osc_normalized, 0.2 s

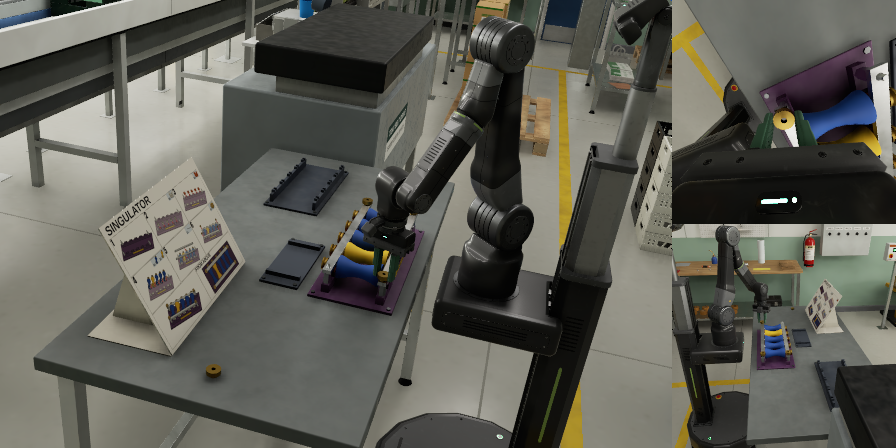R 296 153 89, 0 0 -100, 94 -33 0, 29. Base. Camera 86 1586 916, 21 -87 -44, -96 -27 9

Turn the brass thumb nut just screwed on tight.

[-0.002, 0.000, -0.001, -0.004, 0.001, -0.216, 1.00, 0.000, 0.000, 0.000]
